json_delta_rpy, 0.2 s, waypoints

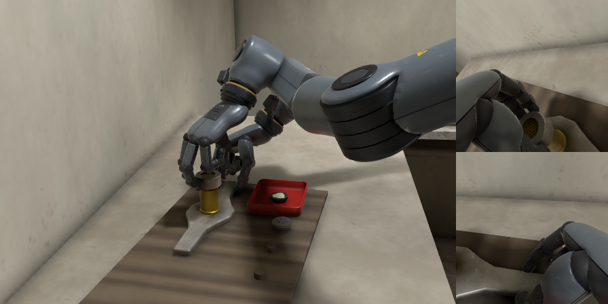R 687 48 824, -10 52 -85, 100 5 -8, 14, tips 17 25 124, 25 65 125, 6 45 63, -14 43 56. L 659 161 891, 0 1 -100, -34 -94 -1, 43, tips 17 -18 124, 26 -76 125, 6 -77 125, -13 -40 67. Base. Camera 193 833 1230, 50 -80 -34, -85 -52 -4

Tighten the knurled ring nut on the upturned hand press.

{"right": {"position": {"x": -0.2, "y": 0.3, "z": -1.9}, "rotation": {"roll": -0.1, "pitch": -0.1, "yaw": 0.0}, "grip": 0.00, "thumb": {"thumb_x": 4.1, "thumb_y": 26.0, "thumb_z": -8.0}, "index": {"index_x": -2.0, "index_y": -26.0, "index_z": -11.0}, "middle": {"middle_x": 0.0, "middle_y": 0.0, "middle_z": -0.1}, "ring": {"ring_x": 0.1, "ring_y": 0.0, "ring_z": -0.1}}, "left": {"position": {"x": 0.0, "y": 0.9, "z": -1.2}, "rotation": {"roll": 0.0, "pitch": 0.0, "yaw": -17.0}, "grip": 0.25, "thumb": {"thumb_x": 1.0, "thumb_y": -12.0, "thumb_z": -2.0}, "index": {"index_x": -1.0, "index_y": 8.0, "index_z": -1.0}, "middle": {"middle_x": 0.0, "middle_y": 8.0, "middle_z": -1.0}, "ring": {"ring_x": 0.0, "ring_y": 0.0, "ring_z": -3.0}}}
